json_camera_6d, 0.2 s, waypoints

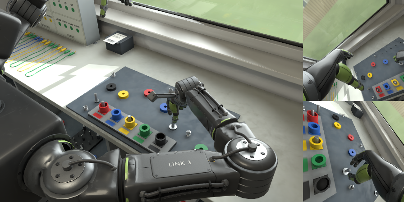R 80 54 911, 2 77 64, -13 -63 76, 26, tips 15 26 124, 23 67 125, 6 68 125, -10 40 66, -21 39 60. L -110 -292 783, 2 76 65, -61 52 -60, 96, tips 15 12 123, 21 -106 124, 4 -106 125, -13 -107 122, -28 -104 102. Base. Camera 709, -2 -76 -65
{"right": {"position": [0.080, 0.054, 0.911], "rotation": [-0.991, 0.101, -0.089, -0.133, -0.634, 0.762], "gripper": 0.026, "thumb": [0.015, 0.026, 0.124], "index": [0.023, 0.067, 0.125], "middle": [0.006, 0.068, 0.125], "ring": [-0.010, 0.040, 0.066], "little": [-0.021, 0.039, 0.060]}, "left": {"position": [-0.110, -0.292, 0.783], "rotation": [0.793, 0.382, -0.475, -0.609, 0.524, -0.595], "gripper": 0.096, "thumb": [0.015, 0.012, 0.123], "index": [0.021, -0.106, 0.124], "middle": [0.004, -0.106, 0.125], "ring": [-0.013, -0.107, 0.122], "little": [-0.028, -0.104, 0.102]}, "base": [0.000, 0.000, 0.000]}

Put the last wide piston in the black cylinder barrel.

{"right": {"position": [0.080, 0.063, 0.919], "rotation": [-0.991, 0.101, -0.090, -0.133, -0.633, 0.762], "gripper": 0.026, "thumb": [0.015, 0.026, 0.124], "index": [0.023, 0.068, 0.125], "middle": [0.006, 0.068, 0.125], "ring": [-0.010, 0.040, 0.066], "little": [-0.021, 0.039, 0.060]}, "left": {"position": [-0.109, -0.292, 0.783], "rotation": [0.793, 0.381, -0.476, -0.609, 0.524, -0.595], "gripper": 0.096, "thumb": [0.015, 0.012, 0.123], "index": [0.021, -0.106, 0.124], "middle": [0.004, -0.106, 0.125], "ring": [-0.013, -0.107, 0.122], "little": [-0.028, -0.104, 0.102]}, "base": [0.000, 0.000, 0.000]}
